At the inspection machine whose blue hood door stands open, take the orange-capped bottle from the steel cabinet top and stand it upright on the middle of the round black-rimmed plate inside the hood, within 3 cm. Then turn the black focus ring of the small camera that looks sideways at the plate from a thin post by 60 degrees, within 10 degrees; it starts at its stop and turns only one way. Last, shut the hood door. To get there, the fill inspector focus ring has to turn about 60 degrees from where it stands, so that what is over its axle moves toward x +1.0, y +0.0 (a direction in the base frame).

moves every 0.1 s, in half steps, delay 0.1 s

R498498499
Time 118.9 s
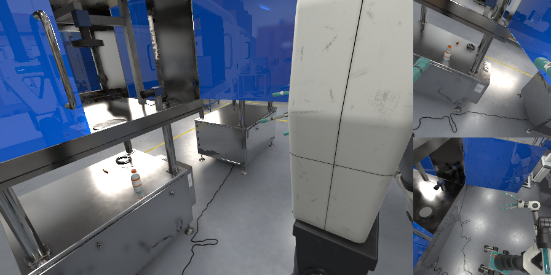C522 R565562446431538561568508573175t500404700i583548700m417548700e614585327

R498502499
R498508499e514502499
R498520499e524508496
R498532499e532518495
R498544499e530530495
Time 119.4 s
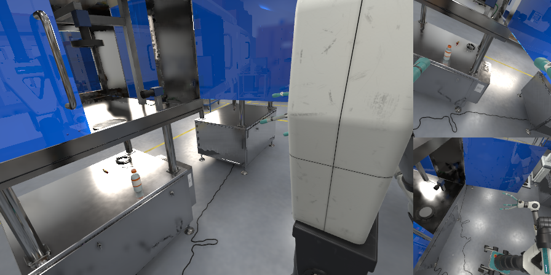C522 R565563446431538561568508573175t500404700i583548700m417548700e615585326

R498556499e525538492
R498568499e518544490
R498572500e514546489
R498566500e513546493
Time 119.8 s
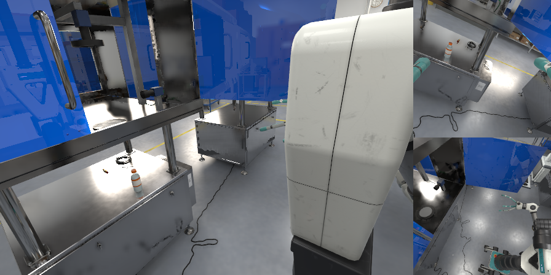C522 R565572446431538561568508573175t500404700i583548700m417548700e619590325

R498560499e512546497
R496558499e512548499
R498558499e512548499
R498560499e510550500
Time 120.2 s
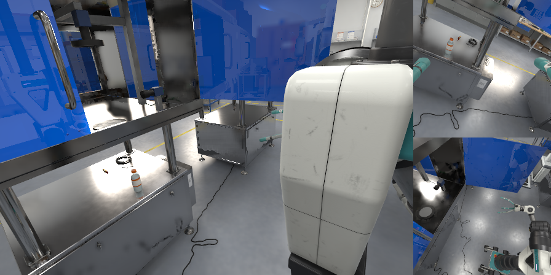C522 R565581446431538561568508573175t500404700i583548700m417548700e620597323

R498560499500500498500e508550500
R498562499e506550499
R496562499e506548499
R498558499e506548499
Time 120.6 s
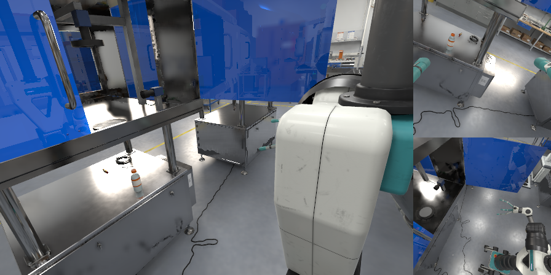C522 R565591446431539561568508573175t500404700i583548700m417548700e622605322

R498560500e503548497
R498556500e504546499
R498556500e501546498
R498556499e500544498
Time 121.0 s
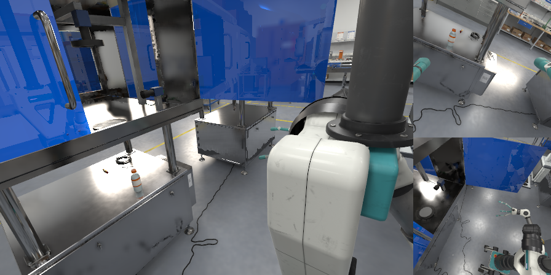C522 R565601446431539561568508573175t500404700i583548700m417548700e622612321

R498554499e500544498
R498556499e499544496
R498558499e497544497
R498558499e495544495
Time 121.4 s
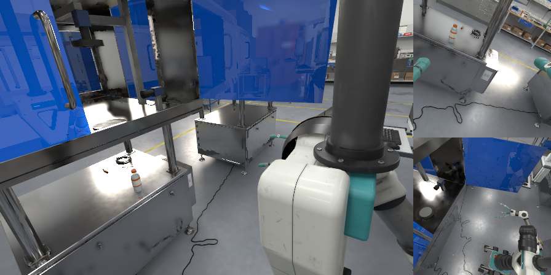C522 R565610446431539561568508573175t500404700i583548700m417548700e622619320

R500552498e495542497
R500544498e500538500
R500530498e502530501
Re502518501
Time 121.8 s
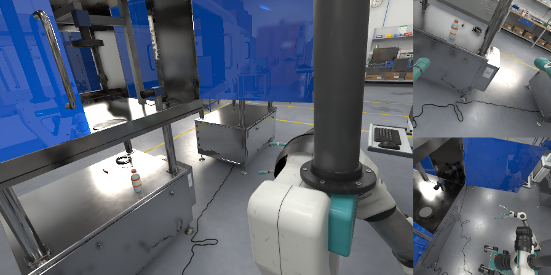C522 R565618446431539561568508573175t500404700i583548700m417548700e621625319

R498506499500500502500
hold
hold
hold
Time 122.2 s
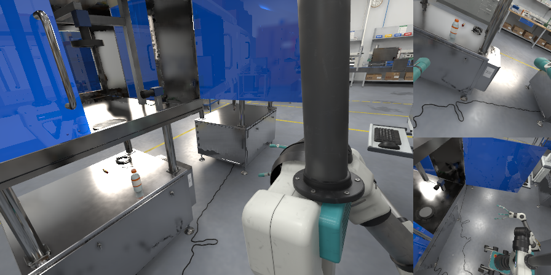C522 R565621446431538561568508573175t500404700i583548700m417548700e621628319

hold
B502499500
B511494499
B525487497
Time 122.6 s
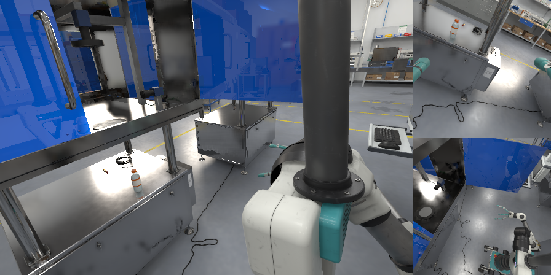C522 R565621446430538561568508573175t500404700i583548700m417548700e621628319

B538480495
B546476493
B550474493
B549475494
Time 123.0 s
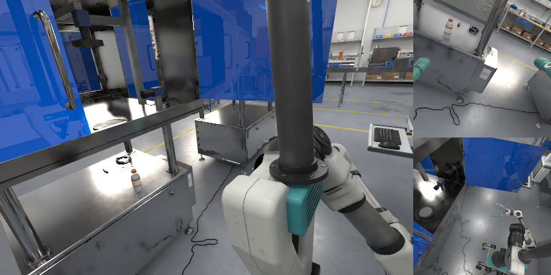C522 R560621460431538562569508572175t500404700i583548700m417548700e614628333

B543479495
B532485496
R498494492 B518492498
hold
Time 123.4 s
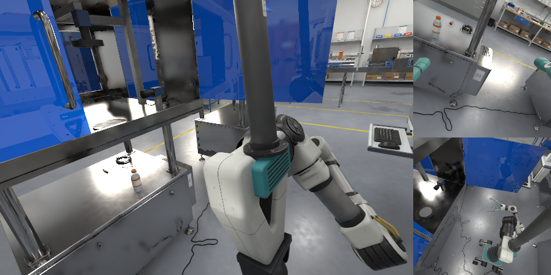C522 R554622479432539563570509571175t500404700i583548700m417548700e606628350

R500494492502500500500
hold
hold
R500500502
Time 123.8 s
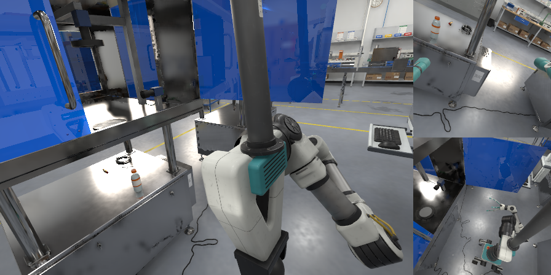C522 R553621479432538563570508571175t500404700i583548700m417548700e605628350

hold
hold
hold
hold
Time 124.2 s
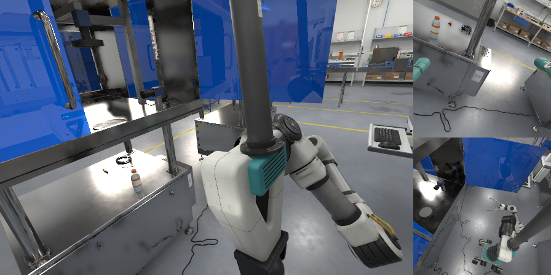C522 R553621479432538563570508571175t500404700i583548700m417548700e606628351

R475502508500496498500t500503500i497499500m503499500
R451508518501492496500t500509500i492496500m508496500
R415516530501488494500t500512500i490494500m510494500
R388522541500484492500t500511500i491494500m509494500
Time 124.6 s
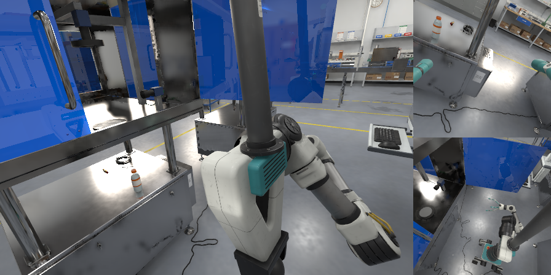C522 R551622480432539562569508572170t500408700i579546700m421546700e606629353

R371526545500482490500t500511500i491494500m509494500
R363528547499480488500t500511500i491495500m509495500
R359528546499482488500t500511500i490495500m510495500e502534641
R358528544502484489500t500511500i490495500m510495500e486536641
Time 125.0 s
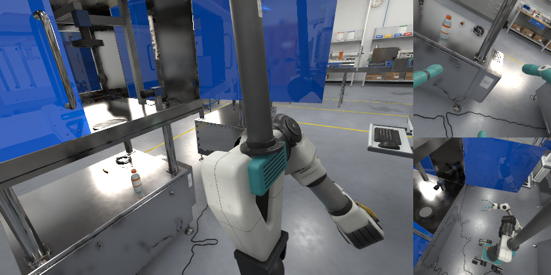C522 R532626487428542556563505578139t500424700i566538700m434538700e610633369

R356528542502486491500t500511500i490494500m510494500e470538636
R357528538501486494500t500510500i491494500m509494500e458536629
R356528534501488494500t500511500i486492500m514492500e444536622
R355530530t500501500i499500500m501500500e432536611
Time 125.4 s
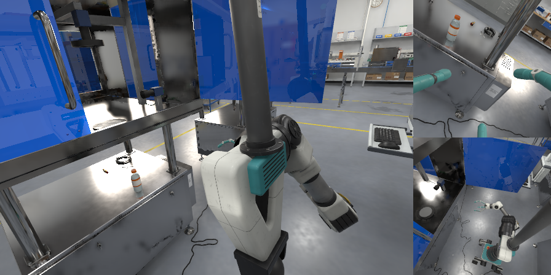C522 R510631494426545550556502583110t500439700i553531700m446531700e607639390

R352530527501494496500t500506500i493496500m507496500e421536599
R353530522t500498500i504502500m496502500e410536587
R352528518e400534575
R352530516e393534560
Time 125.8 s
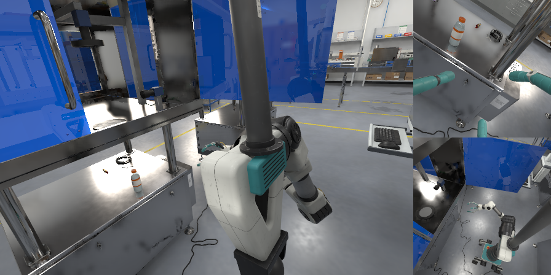C522 R485637499425547547553500585098t500444700i548528700m452528700e595645406

R351532514e386532549
R353532512e384528538
R352534510502500501500e384524529
R354536508e384520521
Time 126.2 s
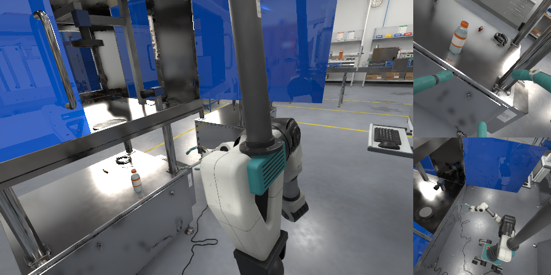C522 R462643502425547547553500585103t500442700i551529700m449529700e578650415

R353540506503500503500e386516514
R355542505e387512510
R355544503503500503500e390506505
R354546501503500505500e392502503
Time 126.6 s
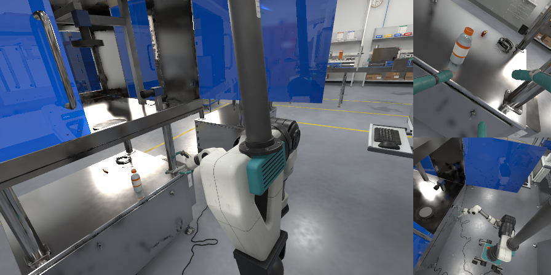C522 R439649504424546547553500585103t500442700i551529700m449529700e560653418

R356548499e394498502
R358548499503500505500e396494502
R368544498e404490504
R383540499503500505500e415486506
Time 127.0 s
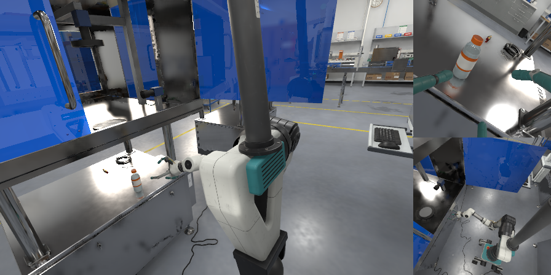C522 R416657505423543548553500585104t500442700i551529700m449529700e543653418

R407530499e434486507
R432522498e450488508
R458512497502500501500e470492505
Re484494504
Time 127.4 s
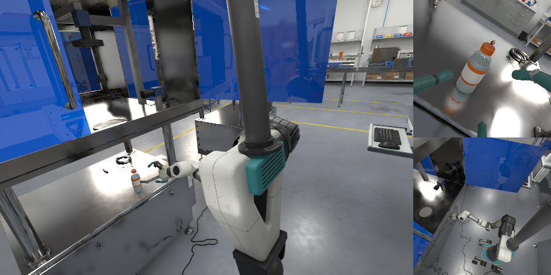C522 R402662505423541548553500585104t500442700i551529700m449529700e531651419

hold
hold
hold
hold
hold
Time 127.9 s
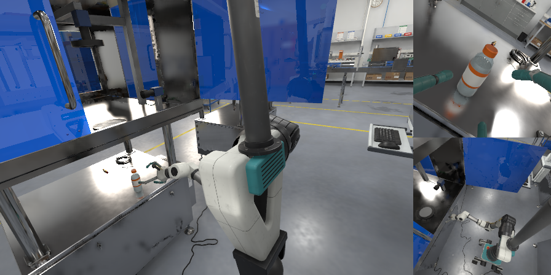C522 R400663505422541548553500585104t500442700i551529700m449529700e529651419

R501496496
hold
R501494496
hold
R501496498
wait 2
R481510508503500503500i499500500m501500500
R461526517506500509500t500512499i485491499m515492499
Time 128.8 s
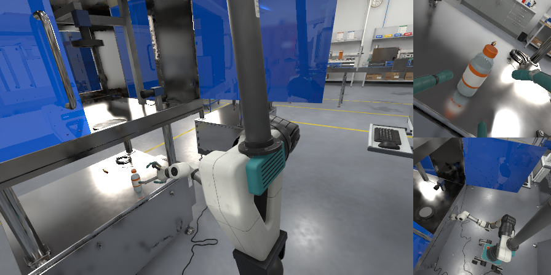C522 R400662505422541548553500585104t500442700i551529700m449529700e529651419

R436544532507498513500t500502500i499499500m501499500
R421554541510498516500t500508499i491495499m509495499
R418554544508500515500t500499500i503502500m497501500
R424548543507500511500
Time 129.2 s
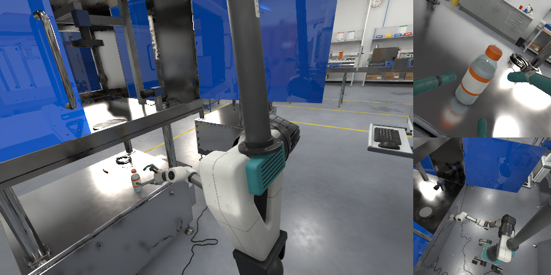C522 R392668509420535549552500585090t500448699i544525700m456526700e526648425

R439536537
R456524531
R474514521
hold
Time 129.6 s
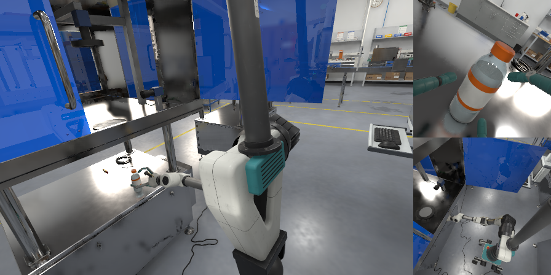C522 R381674515418530550552500585090t500449699i545526700m455526699e519639438

hold
hold
hold
hold
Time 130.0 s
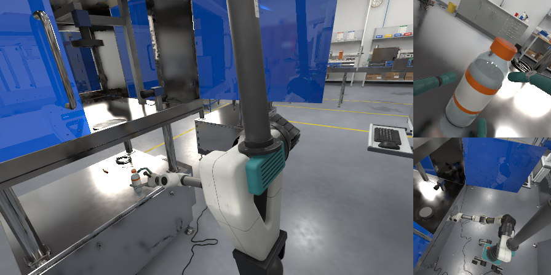C522 R379676517418530550552500585090t500449699i545526700m455526699e517637441

hold
hold
R501494496
hold
R501494494
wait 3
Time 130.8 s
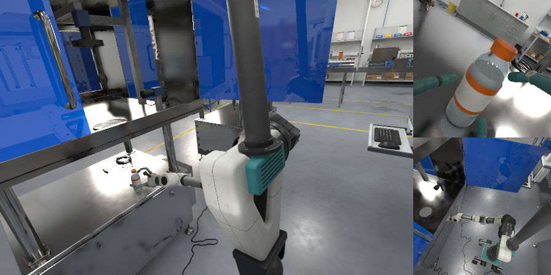C522 R379675517418530550552500585090t500449699i545526700m455526699e517637440

R499494496502502500500t500503500i498499500m503499500
R499494494t500508500i493496500m507496500
Rt500512500i490494500m510494500
R499496494t500512500i490494500m510494500
Rt500512500i490494500m510494500
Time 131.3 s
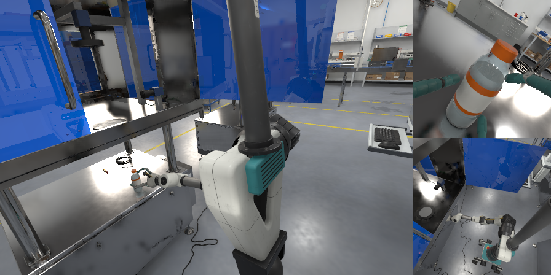C522 R379675517419529550553500585075t500457699i538522700m462522700e517638439

R499496496500500502500t500504499i494496499m506496499
Rt500515496i481488495m518488495
R501496498t500525493i468480490m531480490
Rt500529493i469480490m531479490
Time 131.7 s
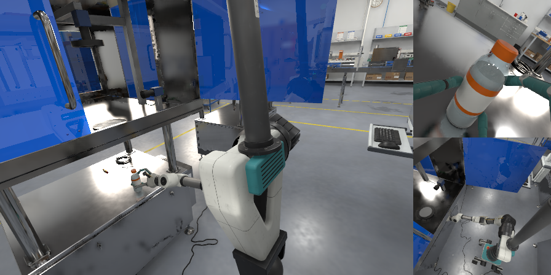C522 R379675517419529550553500585066t500460699i534521700m466521700e517638439

Rt500529493i478480492m523479492
Rt500528494i483479493m516478494
Ri485479493m515476494
Ri485478493m514475494
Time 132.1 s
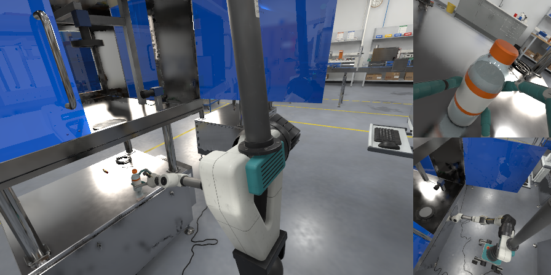C522 R379675517419529550553500585053t500461699i523519698m477520697e517637439

hold
Rt500528493i486478493m512474494
hold
R499494494500500500500i487479493m510474494
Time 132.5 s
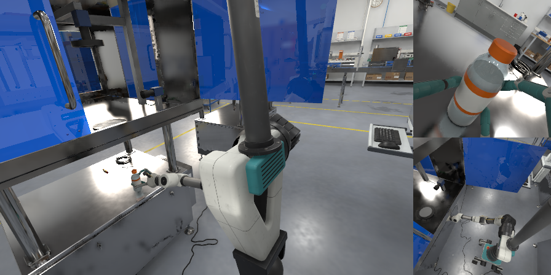C522 R379675517419529550553500585053t500460699i524517698m478519697e517637439

R504478489500500498500m508474494
R508460484497500495500i488480494m507474495
R515448484496500493500i490481495m508474495
R518442488497502495500i494481496m510476494e487524445
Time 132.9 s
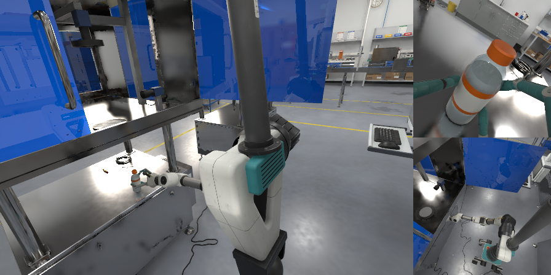C522 R379674516419531550552500585053t500457699i522515697m475515698e517639436

R517458494e489514463
Rt500532493i497480496m510476494e493506479
R506486499500502498500
Ri498478496m510477494
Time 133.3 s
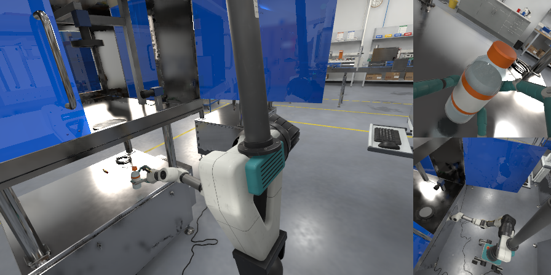C522 R381667514420534550553500585053t500457699i521515697m474515698e515643429

hold
hold
hold
hold
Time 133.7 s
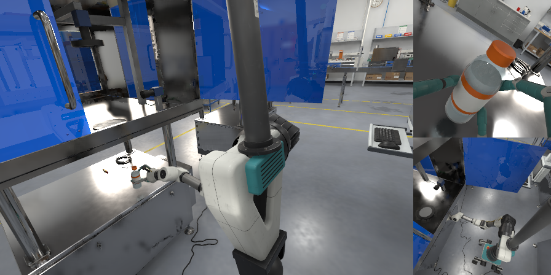C522 R382667514420534550553500585053t500457699i522514697m474515698e515643428

hold
hold
R500496498
hold
hold
R501496498
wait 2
R517480484500494500500i498479496m510477494
R536462471500490500500
R561436453500484500500
R577420435500480500500
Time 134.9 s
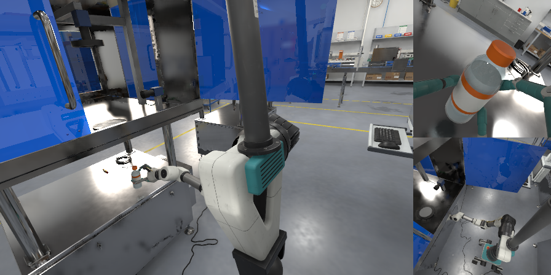C522 R382666514420534549552500585053t500457699i522514697m475515698e517644428

R587408426500476500500e597528502
R592404419500474498500e598522508
R596402418500472498500e598514514
R596400418500472498500e595506521
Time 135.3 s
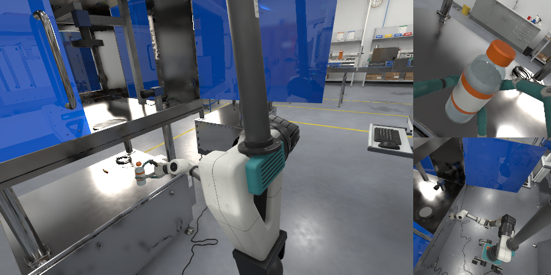C522 R395653503415535540542500591053t500457699i523514697m475515698e531648426

R596400418500472498500e592500526
R596400420500472498500e589494528
R596402420500472498500i499480497m510477494e585490531
R596400420498472499500e582486534
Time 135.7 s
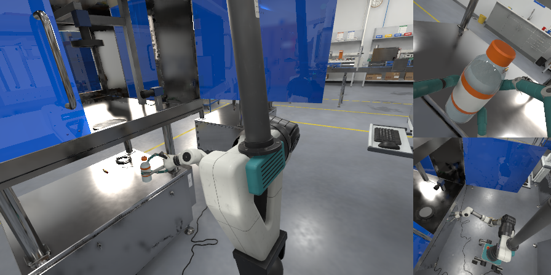C522 R410639490411536527529499596053t500457699i523514697m475515698e546649429

R596402418498472499500e576482535
R594400420500474498500e572478536
R594400420500474500500e568474537
R594398420500474500500e561470541
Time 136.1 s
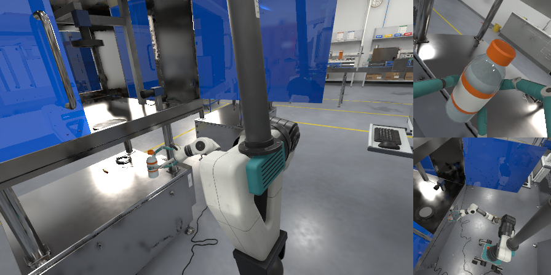C522 R424624477408537514515500599053t500457699i523514698m475515698e558647434

R590396421500474498500e552468545
R585390425500474498500e537462553
R576380431500478498500e519456563
R569372434500480498500e503450575
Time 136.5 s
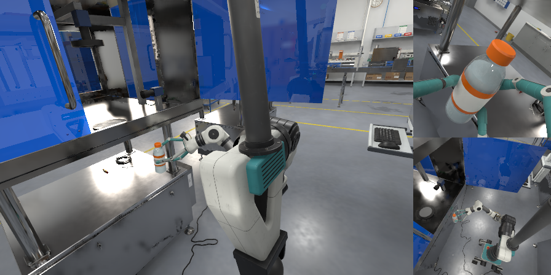C522 R438609464407538502502500600053t500457699i523514698m475515698e566643440

R556364442500484498500e482440589
R545356448500486500500e464426599
R531350456500490500500e448412609
R520346462e434396612
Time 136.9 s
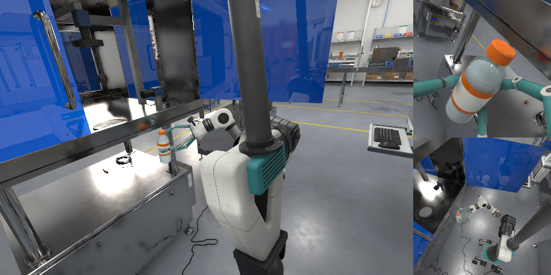C522 R448589454408538494493500600053t500457699i523514698m475515698e565634453

R508344471e423380611
R497342478500500500500e418368604
R484342485500504500500e413358592
R475342491500506500500e407352577
